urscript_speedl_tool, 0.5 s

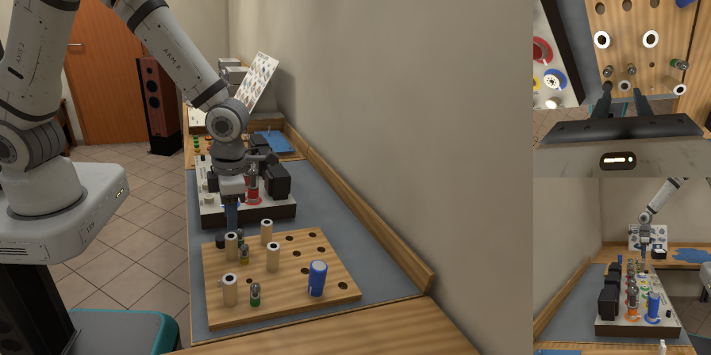R -68 398 537, -1 100 0, 24 0 -97, 40. Base. Camera 532, 1 48 88, 100 -3 0

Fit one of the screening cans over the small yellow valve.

speedl(in_tool([0.000, 0.010, 0.028, 0.00, 0.00, 0.00]), a=5)
rq_move(162)
set_base([0.000, 0.000, 0.000])
